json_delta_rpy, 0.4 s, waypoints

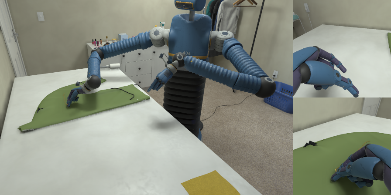R 684 -665 28, 57 -29 -77, -46 -89 0, 0, tips 17 39 144, 15 52 141, 7 34 72, -9 32 65. L 590 -132 193, 0 -61 -79, -100 0 0, 26, tips 16 -12 144, 15 -71 142, 6 -34 81, -9 -31 70. Camera 1633 191 682, -85 -28 -45, -32 95 1

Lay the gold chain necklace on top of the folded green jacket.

{"right": {"position": {"x": 0.0, "y": 0.1, "z": 0.1}, "grip": 0.11, "thumb": {"thumb_x": -2.6, "thumb_y": -18.9, "thumb_z": 0.9}, "index": {"index_x": 0.0, "index_y": 10.1, "index_z": 0.9}, "middle": {"middle_x": -0.1, "middle_y": -1.5, "middle_z": 5.8}, "ring": {"ring_x": 0.0, "ring_y": -0.7, "ring_z": 5.6}}, "left": {"position": {"x": 0.1, "y": 0.1, "z": 0.0}, "grip": 0.24, "thumb": {"thumb_x": -1.1, "thumb_y": 0.7, "thumb_z": -0.9}, "index": {"index_x": 0.0, "index_y": -0.1, "index_z": 0.0}, "middle": {"middle_x": 0.4, "middle_y": -0.3, "middle_z": -0.4}, "ring": {"ring_x": 0.0, "ring_y": 0.0, "ring_z": 0.1}}}
